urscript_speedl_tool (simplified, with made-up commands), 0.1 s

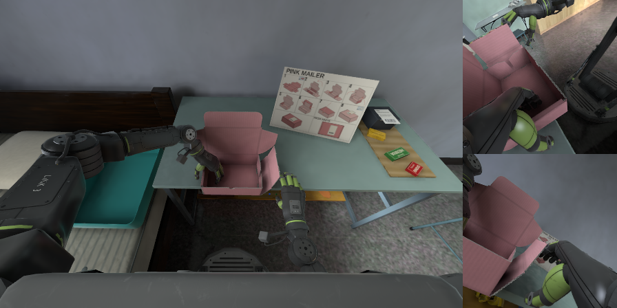R 181 568 277, -3 66 75, 8 -75 66, 77, tips 14 0 124, 21 92 126, 4 93 125, -13 94 122, -27 91 108. L -103 625 343, -20 96 -22, -98 -18 11, 68, tips 15 -5 124, 21 -88 126, 5 -88 126, -13 -90 122, -28 -90 109. Base. Head 0 53. Camera 1433, 0 79 61, 100 0 0

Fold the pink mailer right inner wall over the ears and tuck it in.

right: speedl(in_tool([0.026, 0.006, -0.004, -0.02, 0.01, 0.14]), a=5)
right: rq_move(44)
right: set_thumb([0.009, -0.010, 0.000])
right: set_index([0.007, 0.014, -0.002])
right: set_middle([0.000, 0.020, 0.000])
right: set_ring([0.000, 0.000, 0.000])
right: set_little([-0.001, 0.015, -0.002])
left: speedl(in_tool([-0.002, -0.004, -0.001, 0.00, 0.00, 0.00]), a=5)
left: rq_move(74)
left: set_thumb([0.000, 0.000, 0.000])
left: set_index([0.000, 0.000, 0.000])
left: set_middle([0.000, 0.000, 0.000])
left: set_ring([0.000, 0.000, 0.000])
left: set_little([0.000, 0.000, 0.000])
set_base([0.000, 0.000, 0.00])
set_head([0.00, 0.00])
